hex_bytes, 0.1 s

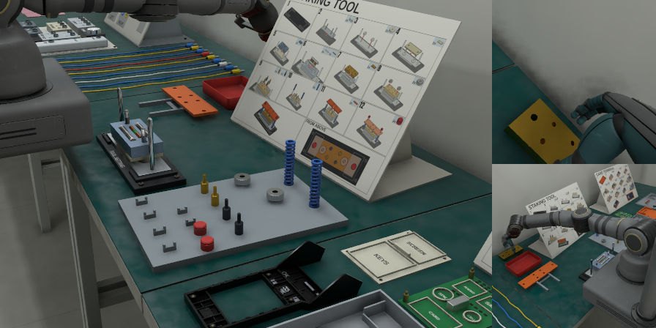R 103 394 1344, 0 100 0, 90 0 44, 66, tips 13 0 104, 18 79 106, 4 79 106. Base. Camera 434, 0 42 91, 100 -1 0

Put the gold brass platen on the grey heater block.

8007F385E8008008002D0800800800800800800800800800800800800
